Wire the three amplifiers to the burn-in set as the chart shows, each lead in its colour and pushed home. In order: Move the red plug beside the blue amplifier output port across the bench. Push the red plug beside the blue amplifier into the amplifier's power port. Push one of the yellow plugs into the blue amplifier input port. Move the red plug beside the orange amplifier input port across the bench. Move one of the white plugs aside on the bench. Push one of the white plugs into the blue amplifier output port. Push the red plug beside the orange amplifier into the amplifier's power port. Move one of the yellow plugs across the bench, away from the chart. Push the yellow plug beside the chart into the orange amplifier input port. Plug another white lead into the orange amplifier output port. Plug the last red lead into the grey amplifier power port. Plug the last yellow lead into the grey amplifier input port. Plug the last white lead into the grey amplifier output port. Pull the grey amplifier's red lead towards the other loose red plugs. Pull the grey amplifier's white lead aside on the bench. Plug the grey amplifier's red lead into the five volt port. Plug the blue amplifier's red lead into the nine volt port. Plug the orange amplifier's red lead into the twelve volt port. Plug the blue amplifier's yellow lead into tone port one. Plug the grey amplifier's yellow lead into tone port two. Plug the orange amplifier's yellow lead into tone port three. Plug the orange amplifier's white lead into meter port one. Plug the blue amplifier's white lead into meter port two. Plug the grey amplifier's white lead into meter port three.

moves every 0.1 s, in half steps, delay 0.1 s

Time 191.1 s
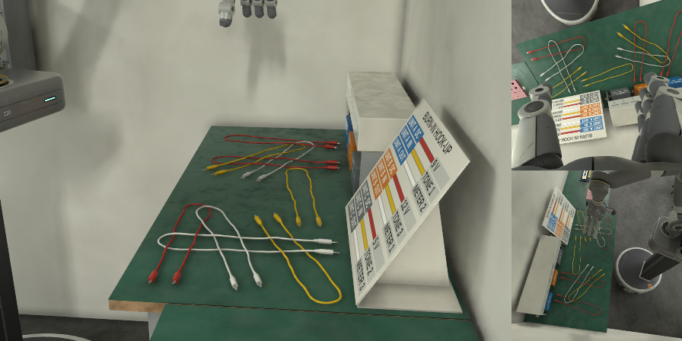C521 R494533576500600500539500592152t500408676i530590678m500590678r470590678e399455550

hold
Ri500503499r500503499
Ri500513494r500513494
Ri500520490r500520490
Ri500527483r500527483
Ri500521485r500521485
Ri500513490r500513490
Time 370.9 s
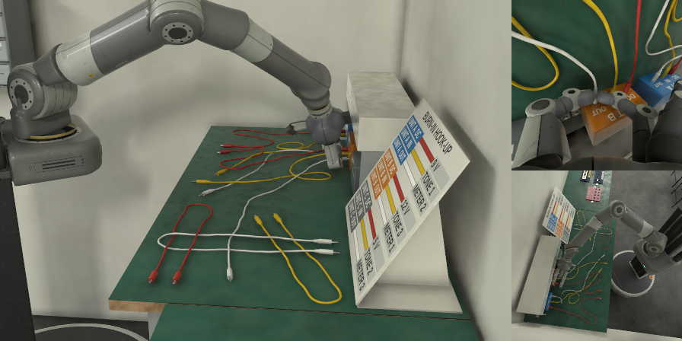C521 R557634629535584541509453588002t500485659i530626655m500510661r470626656e462531549

R508500499t500508496i500493506m500488493r500494505
R508500499t500513493i500493506m500481488r500493506
R508500499t500516490i500492506m500476484r500492506
Rt500517488i500492506m500474481r500492506
Rt500518487i500492506m500473480r500492506
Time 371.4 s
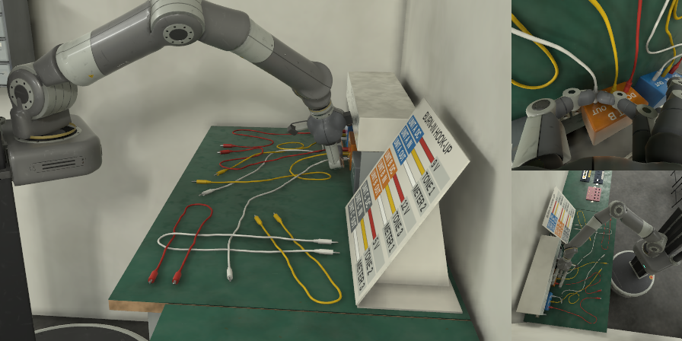C521 R558634629535584541509453588002t500485659i530618662m500510661r470619662e462532549

Ri500492505r500492505
Ri500492505r500492505
Rt500518488i500492505r500492505
Ri500492505r500492505
Ri500492504r500492505
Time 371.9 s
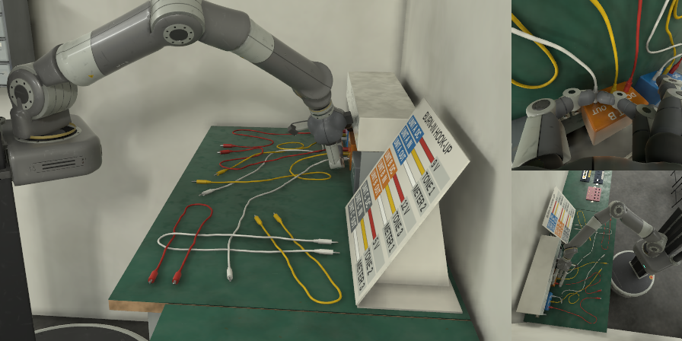C521 R558634629535584541509453588001t500485659i530606670m500510661r470606670e462532549

Ri500492504r500492504
R503500500t500509494i500499501m500485491r500496502
R500500500t500501500i500505498m500499500r500501499
R497502500498502499500t500498500m500501500
R496504502498502496500t500497500m500503500
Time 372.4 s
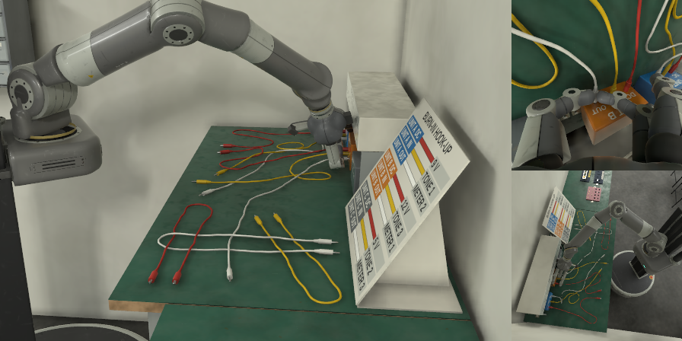C521 R558634629535584542509453588002t500485659i530600674m500510661r470605671e462532549

R494510505496504492500t500495500m500504500
R491512506494508488500t500493500i500506496m500508500r500504498
R488510506494508488500t500495499i500514491m500508499r500507495
R490508503494506491500t500498499i500515490m500504499r500509494
R494504501t500501499i500513490r500510493
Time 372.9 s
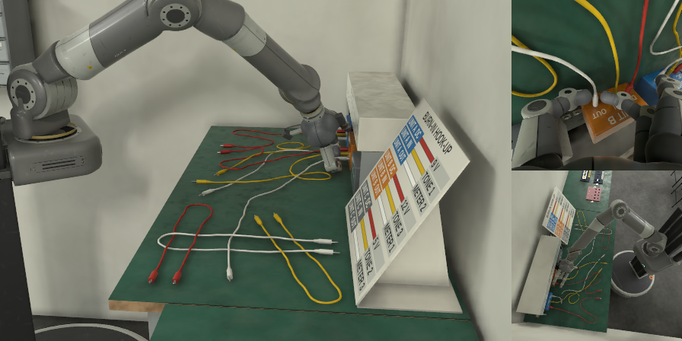C521 R557636630544582537510455589015t500479659i530609669m500517661r470611667e460524556

R497500500497500498500i500508493r500510492
Ri500506495
Rr500504497
hold
hold
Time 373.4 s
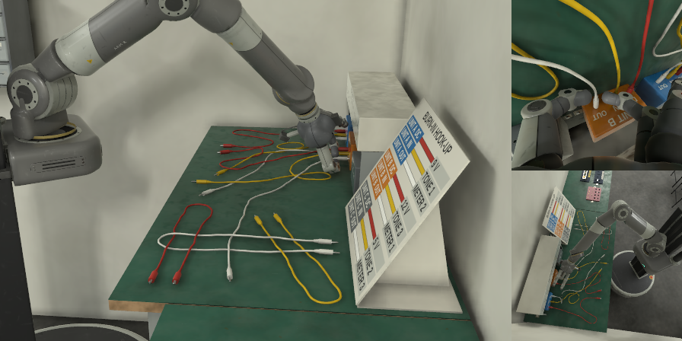C521 R556636630547581535510456589016t500480658i530624657m500519660r470624657e459520561

Rt500505500m500495500
hold
Rm500495500
Rt500504500m500495500
Rm500495500
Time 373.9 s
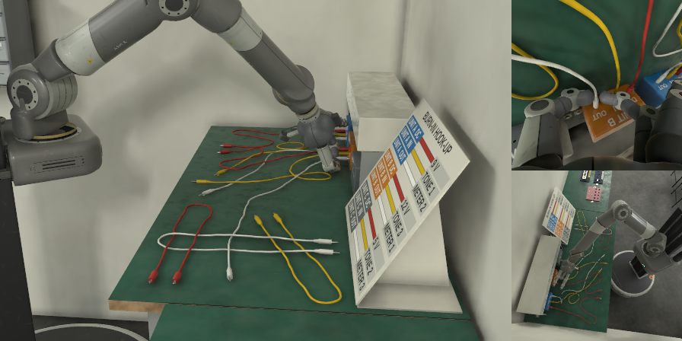C521 R556636630547581535510456589007t500484658i530624657m500514660r470625657e459520561

Rt500499500m500495500
Rt500503498m500494497
Rt500510494i500497503m500484490r500496503
Rt500516490i500493506m500476483r500493506
Rt500517490i500491508m500475482r500493506
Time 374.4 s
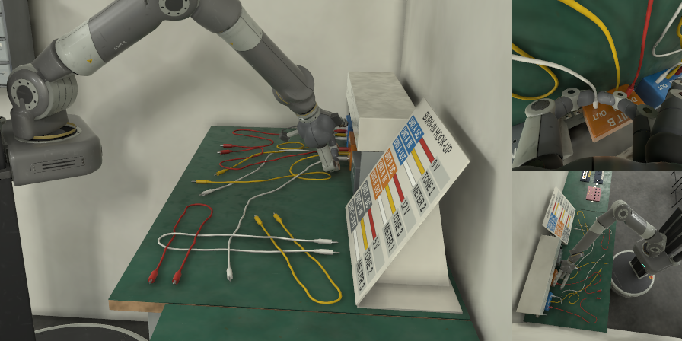C521 R556636630547581535510456589001t500485658i530624658m500510660r470623658e459520561

Ri500492506r500492506
R500500500i500491506r500492506
Ri500494504r500492506
Rr500492505
Ri500502498r500492505
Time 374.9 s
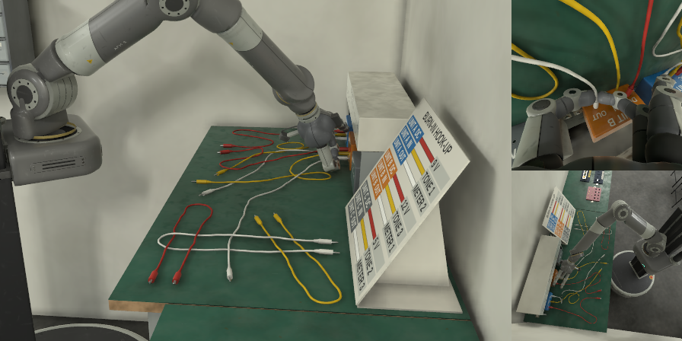C521 R556636630546581535510456589000t500487657i530606672m500510660r470612667e459521561

hold
Ri500506496r500502498
Ri500506496r500514489
Ri500506496r500514489
Ri500506496r500514489
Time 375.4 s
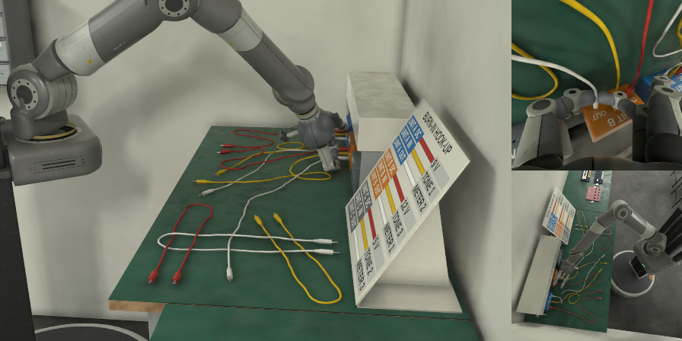C521 R556636630547581535509456589000t500487657i530604673m500510660r470613666e459521560

Rr500506495
Ri500506496r500503498
Ri500506496
Ri500506496r500499501
hold
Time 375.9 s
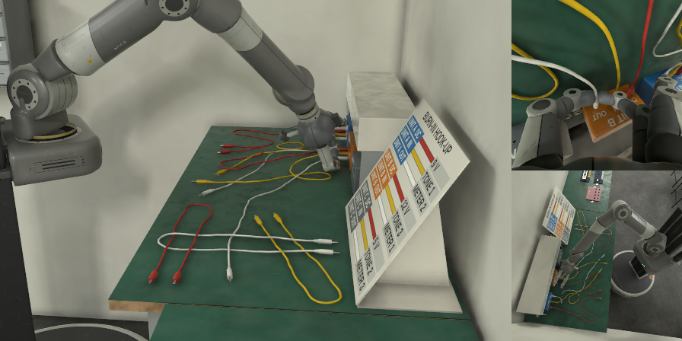C521 R556636630547581535509456589000t500487657i530609670m500510660r470626656e459521561

hold
R506498499
R510498497
R515498496
R519498494
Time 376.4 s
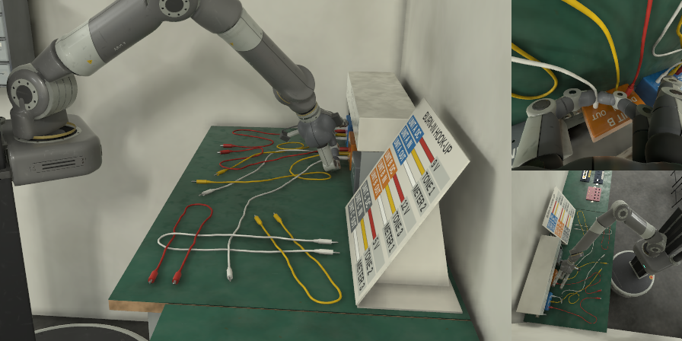C521 R556636630546581535510456589000t500487657i530613667m500510659r470624657e459521560

R522498494
R525498494
R521498496
R516496495
R510498497i500506495
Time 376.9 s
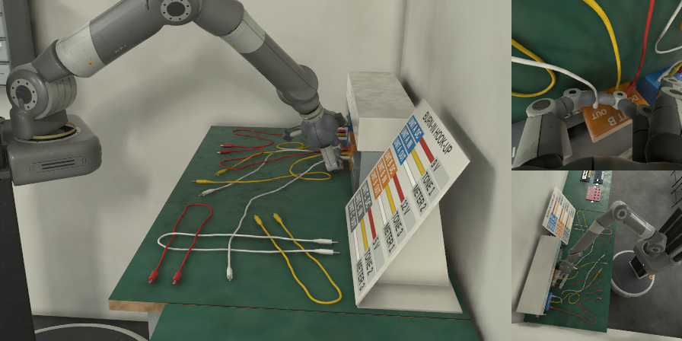C521 R558636630546582535510456589000t500487656i530613667m500510659r470624657e460523560

R502498497
R502498497
Ri500506495
R504500498
hold
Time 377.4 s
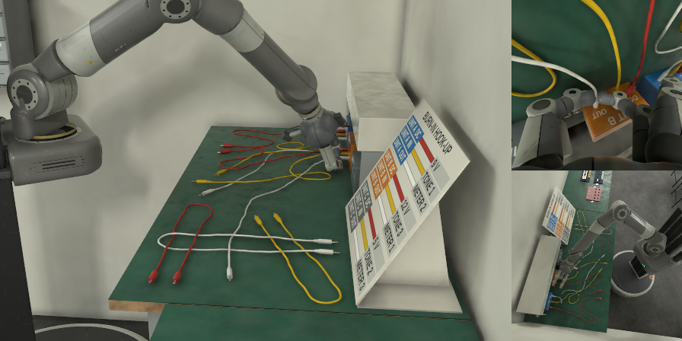C521 R558636630547581535509456589000t500487657i530616664m500510659r470624657e460522560

Rt500496501i500509492m500495497
R501498498t500491501i500509492m500510501
R500498497t500491502m500512501
Rt500492501m500512501
R497500500t500498500i500503497m500503500
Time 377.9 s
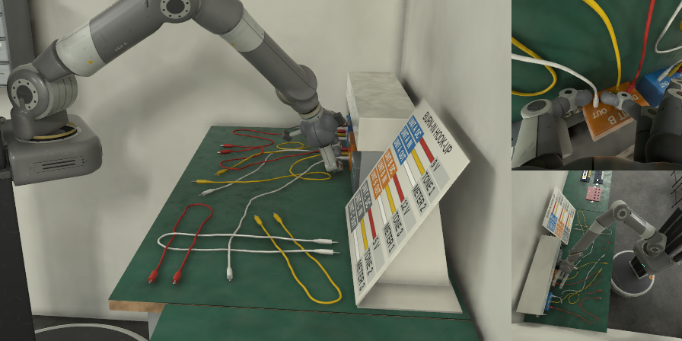C521 R558636630547581535510456589016t500479658i530623659m500519660r470624657e460521560

R488494499t500501500m500498500
R475488496
R459484492500502500500t500502500
R448482483499506502500
R446484459496516502500
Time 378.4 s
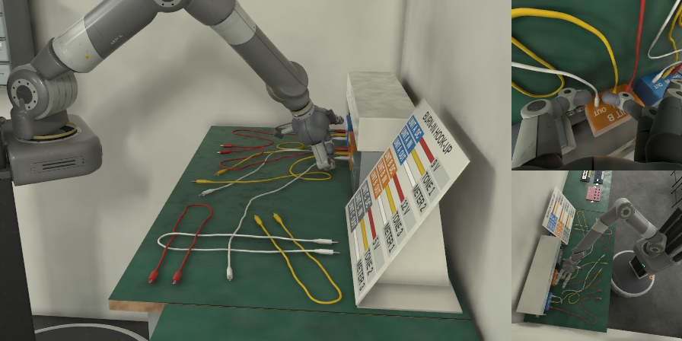C521 R551633628547581534511456589016t500479658i530622659m500519660r470624657e456516561

R448488433493524502500
R447492418492530504500
R444494408492534504500
R443494407492536504500
R441496405491536506500
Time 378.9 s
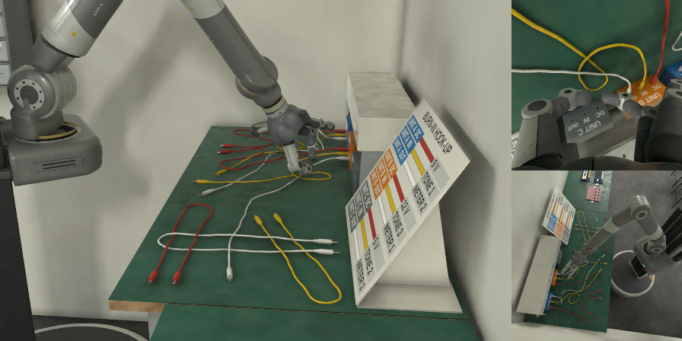C521 R535630607552584517535461585015t500480658i530622659m500518660r470624657e440498575

R442498404491536506500
R445500403491536506500
R444502405492536507500
R444502405492538507500
R443502402492538507500
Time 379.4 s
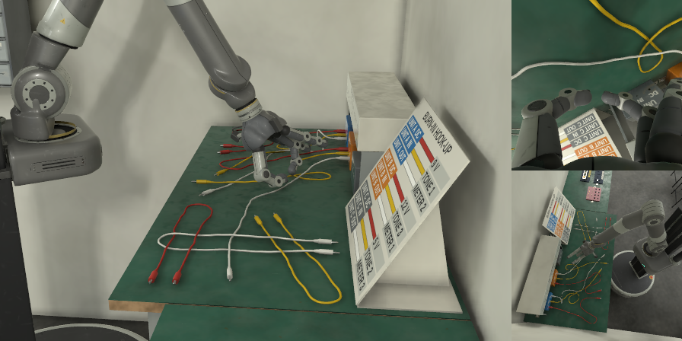C521 R519630580550587494564468570015t500480658i530622659m500518660r470624657e428490588

R444504405494536508500
R445504403494536508500
R445504403494536508500
R444504405494536508500
R445502403497536508500
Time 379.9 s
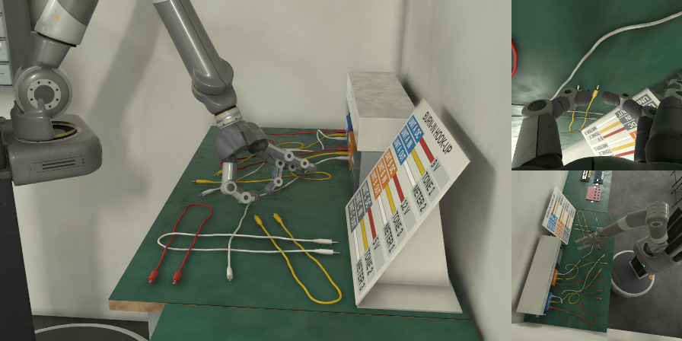C521 R503631553539589475586475545015t500480658i530622659m500518660r470624657e424489591

R445504403497536508500
R443504402496536509500
R447504405498534509500
R448502403498534509500e510504460
R445502401498536509500
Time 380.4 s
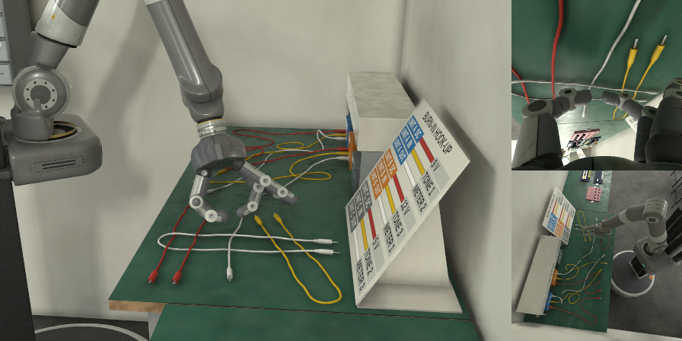C521 R487632525521590463598482513015t500480658i530622659m500518660r470624657e425489585

R445502403500536507500
R445502406500536507500
R447502408501534508500
R456500419501528508500
R462500431501524506500
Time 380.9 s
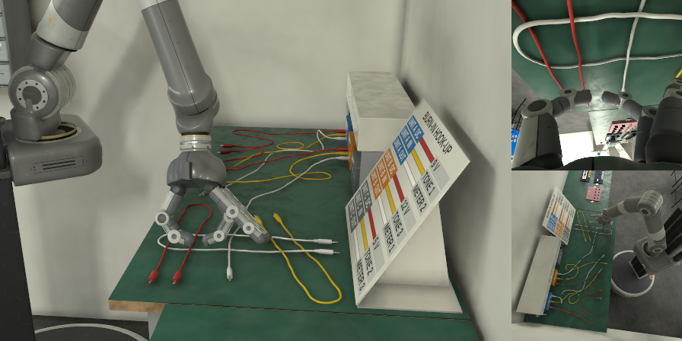C521 R472632499501592460597490480015t500480658i530622659m500518660r470624657e429491573

R470500447500520503500
R477500460500514503500
R486500475499510502500
R492500487499506502500
hold
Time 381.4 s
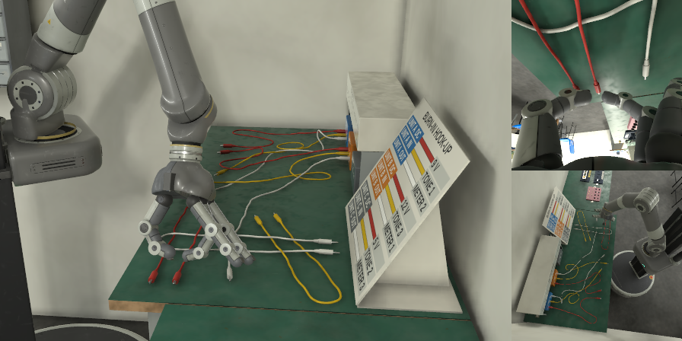C521 R465633487493592461594493465015t500480658i530622659m500518660r470624657e431494566

hold
hold
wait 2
R501506498500498500500
R502514497500496500500
R502522497
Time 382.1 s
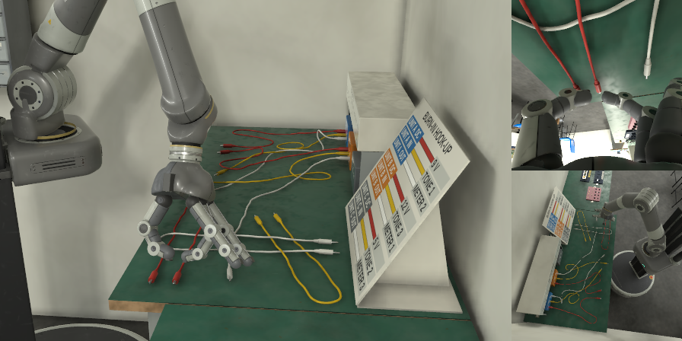C521 R465633487493592461594493466015t500480658i530622659m500518660r470624657e432494565

R500524497500498500500
R501522498
R500520500
R500512500
R499506502
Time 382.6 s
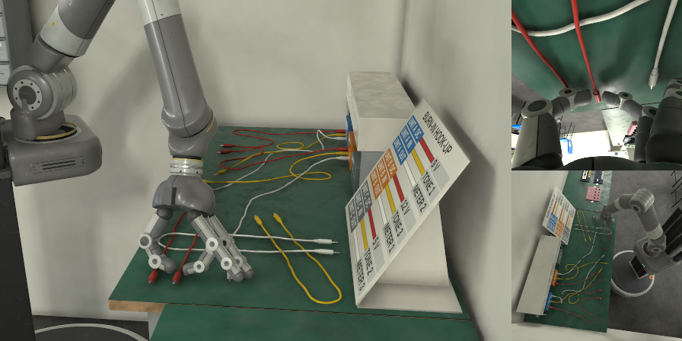C521 R465639486493592461594493467015t500480658i530622659m500518660r470624657e436497564

hold
hold
hold
Rt500504500i500502498m500495500
hold
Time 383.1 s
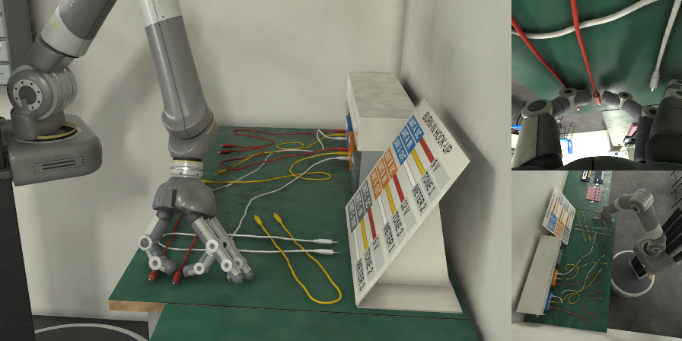C521 R465640486493592461594493467015t500480658i530622659m500518660r470624657e437498564

Rt500504500m500495500
Rt500504500m500495500
Rt500504500m500495500
Rt500501500m500498500
R500504497500498500500t500504497i500501499m500490494r500499501
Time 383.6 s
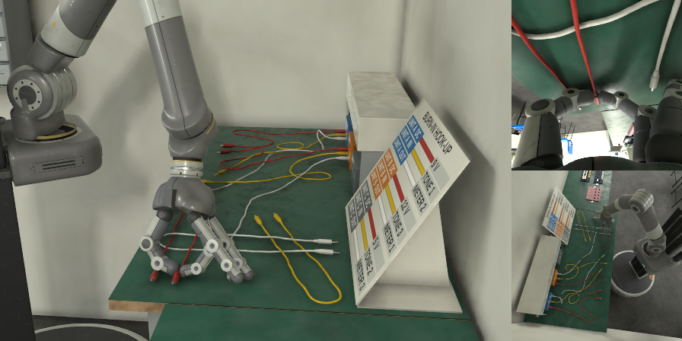C521 R465640487493592461594493467005t500484658i530622660m500512661r470624657e437498564

Rt500510493i500498502m500481487r500495504
Rt500515490i500494505m500475481r500491507
Ri500491507m500475482r500492506
R499500502t500517490i500490508m500474482r500492506
R498498503t500517489i500490507r500492505
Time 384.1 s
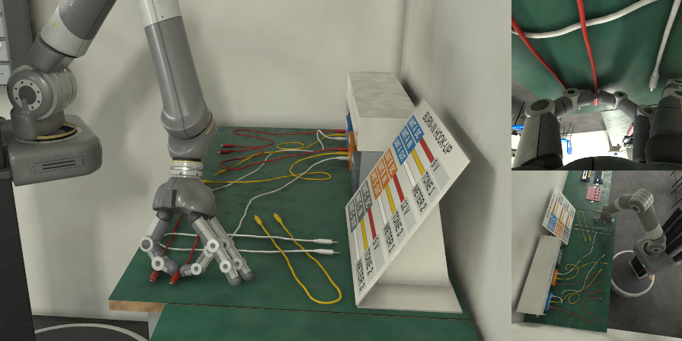C521 R465640486494592461595493468004t500484658i530619662m500511660r470616664e437497563

R498494506i500491506m500474482r500492505
R500488510i500492506r500492505
R503484512i500492505r500492505
R504480511i500492505r500492505
R504482508i500498501r500492504
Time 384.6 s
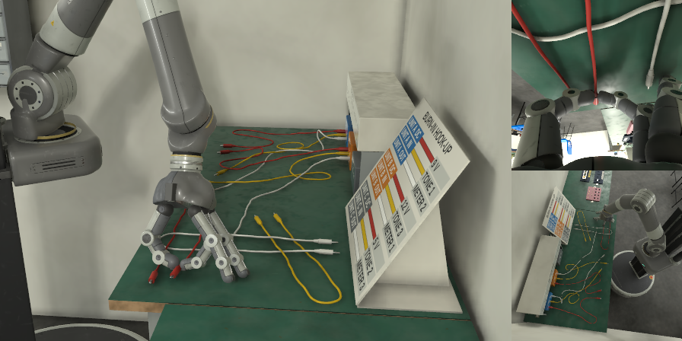C521 R466637488494592461594493468004t500485658i530610669m500511661r470604672e435496565

R502484504
R500490503
R502496501r500497501
hold
hold
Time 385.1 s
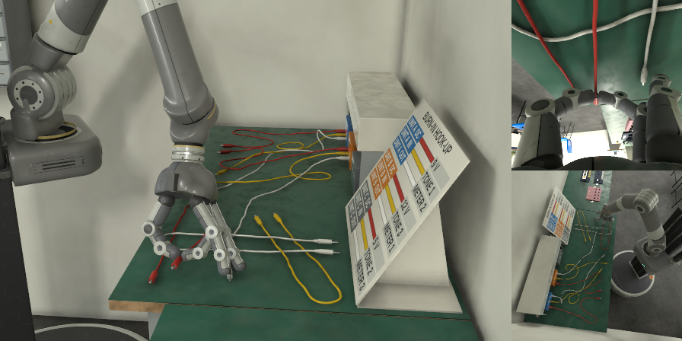C521 R466634490494592461595493468004t500485658i530603673m500511661r470596676e432494567

hold
R501498506498494499500
R504496511500484497500
R508494516501474496500
R511494518499466494500
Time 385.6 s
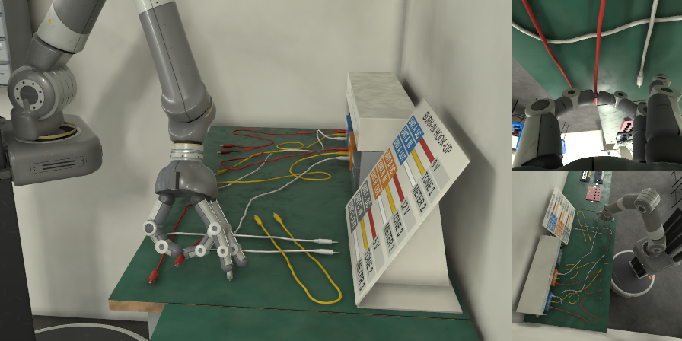C521 R467633491498592460597492476004t500485658i530603673m500511661r470594676e431493567

R518494526500458493500
R526494532502450491500
R529492532502452491500
R532494534503456492500
R535496536503458492500
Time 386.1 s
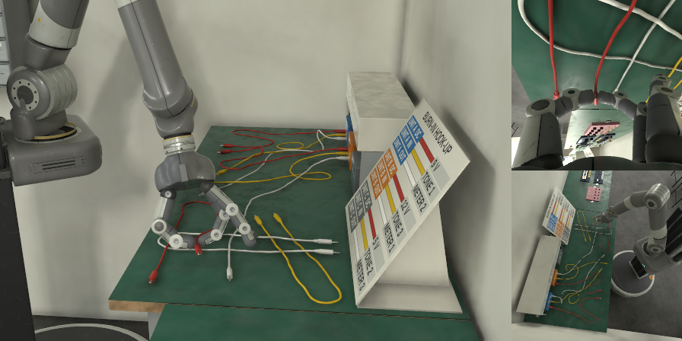C521 R474631499521591465597485518003t500485658i530603673m500511661r470594676e420488565

R540496540503460492500e468494466
R545496544505462494500e474498465
R547496548505462494500
R554496558505462494500
R561496571508460493500
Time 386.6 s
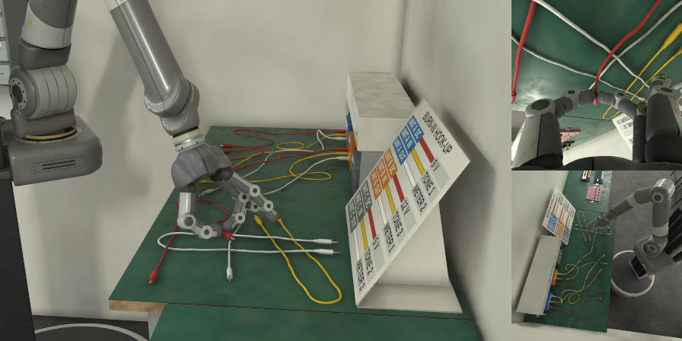C521 R486630512537591478582479553003t500485658i530603673m500511661r470594676e412487556

R566496582509460494500
R565496587509462494500
R564496591508466493500
R560498593509470494500
R555498597508472496500
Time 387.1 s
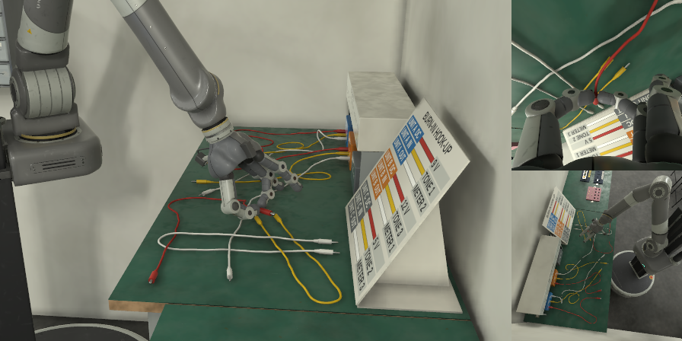C521 R504629536545589499558472576003t500485658i530603673m500511661r470594676e411490546

R552498597508472496500
R549498602508474496500
R544496601508476496500
R540496603508478499500
R537498603508480499500
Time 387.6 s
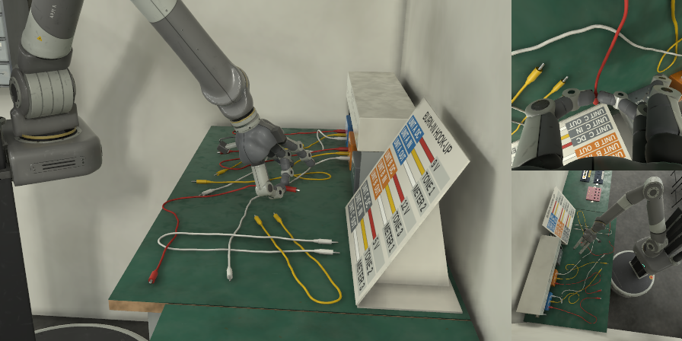C521 R518628564546588516537465586003t500485658i530603673m500511661r470594676e419494542

R536498602507480498500
R533496605507478498500
R531496606508480499500e543520510
R530498603508480499500t500517487m500475483
R540500590506482499500
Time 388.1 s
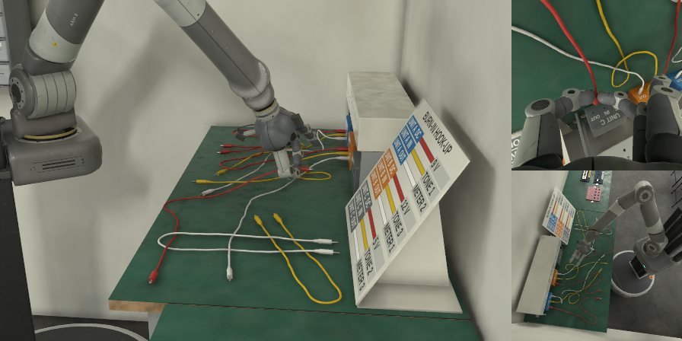C521 R527627594542586530519459589003t500485658i530603673m500511661r470594676e431500545

R553502570506486499500
R563510540
R568518509501498498500
R558522493
R540526493
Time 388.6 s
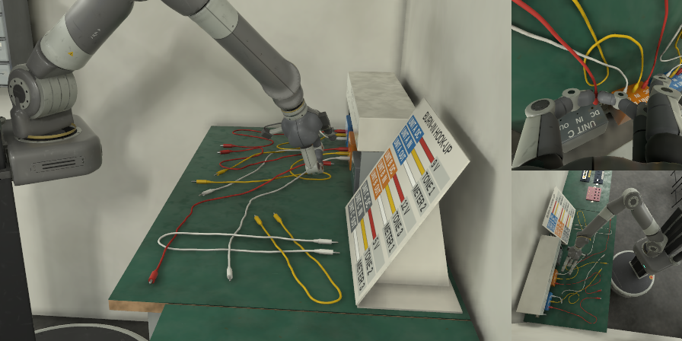C521 R543630606539585536511457589003t500485658i530603673m500511661r470594676e445510547

R524522495
R511514498
R506504499
hold
R500500500
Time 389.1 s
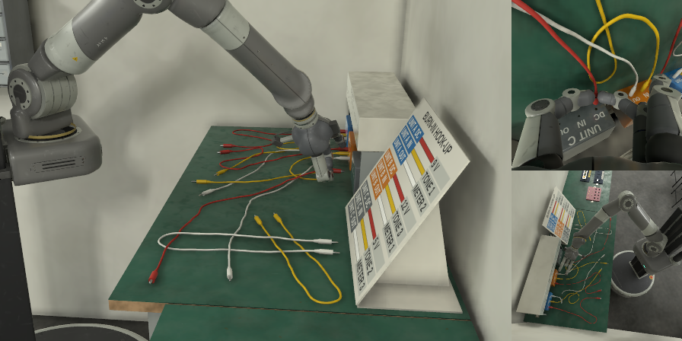C521 R548634605539584536511456589003t500485658i530603673m500511661r470594676e450516547

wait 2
Rt500517488i500506496m500474483r500511495
Rr500516491
Ri500506496r500516491
Ri500506496m500474482r500515490
Ri500506496r500515489
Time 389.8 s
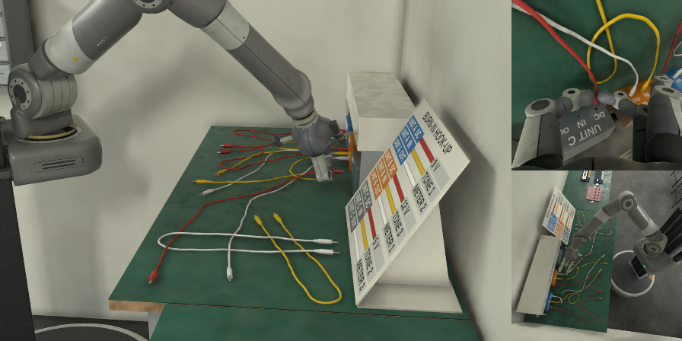C521 R548634605539584536511456589003t500485658i530605672m500511662r470609669e450515547

Ri500506496r500513490
Ri500506496r500509493
Ri500506496
hold
hold
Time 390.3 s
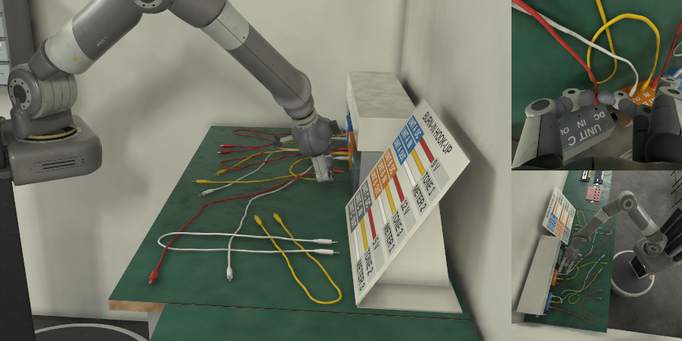C521 R548634605539584536511456589003t500485658i530611668m500511662r470625656e450515547

R503498500
R507496500501500498500
R510496500502500497500
R508496499
R508496499
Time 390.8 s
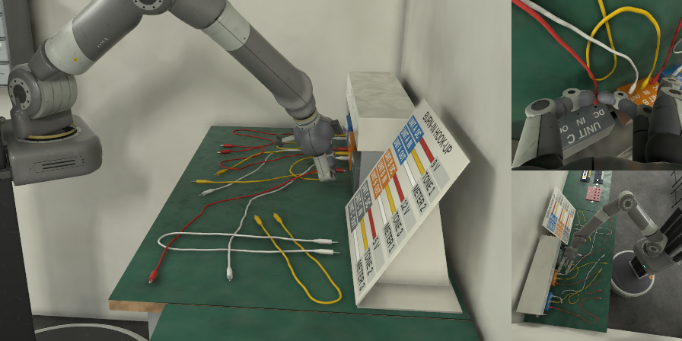C521 R550634605541584537510456589003t500485658i530613667m500511662r470625657e450516546

R510498500501500498500
R507502500
R504502501
R506502502
R506502502
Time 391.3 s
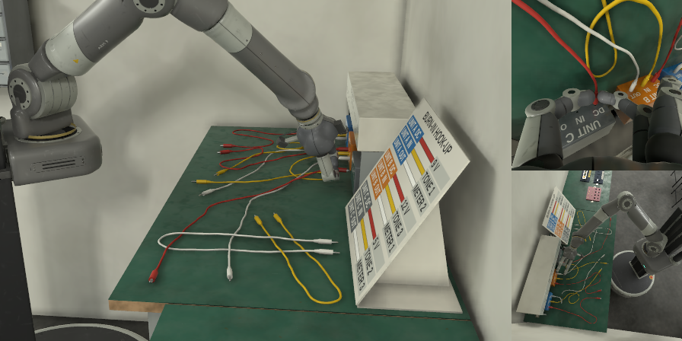C521 R552633605541583538510455589003t500485658i530613667m500511662r470624657e451517545

R506500499
R504500498
R506500499
R506500499
R506498499
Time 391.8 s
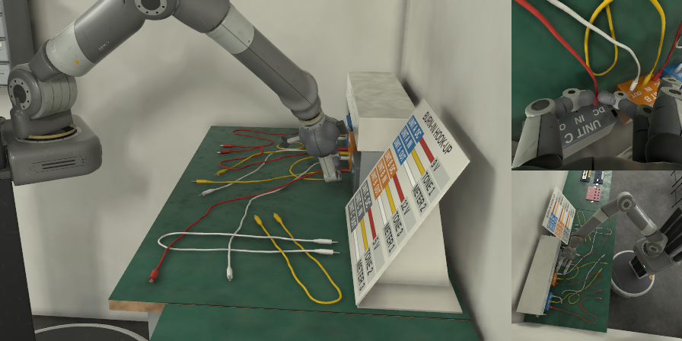C521 R553634605541583538510455589003t500485658i530613667m500512662r470624657e452518546

R506498499
R506500499
hold
hold
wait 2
R510498497
